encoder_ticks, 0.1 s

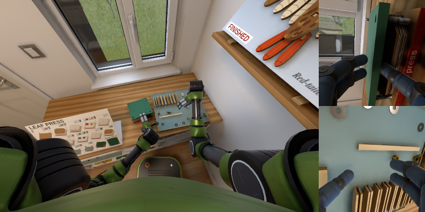R joints -1 14 102 -12 -107 -117, 534 -177 882, -12 42 -90, -39 81 43, 53, tips 0 -36 146, 12 35 147, -12 35 147. L joints -42 -20 116 -35 -80 67, 456 131 869, 90 39 -21, -19 -8 -98, 17, tips 0 19 145, 12 -15 146, -12 -15 147. Torso joints 607. Base. Head 1 59. Camera 101 1 1598, 52 0 -85, 1 -100 0
2036,2210,3213,1907,831,715,53,0,-36,146,12,35,147,-12,35,147,1567,1823,3370,1653,1132,2805,17,0,19,145,12,-15,146,-12,-15,147,607,0,0,2048,2054,2714

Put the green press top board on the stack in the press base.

2036,2209,3213,1907,831,715,53,0,-35,146,12,35,147,-12,35,147,1562,1822,3382,1681,1108,2799,16,0,19,145,12,-15,146,-12,-15,147,607,0,0,2048,2055,2714
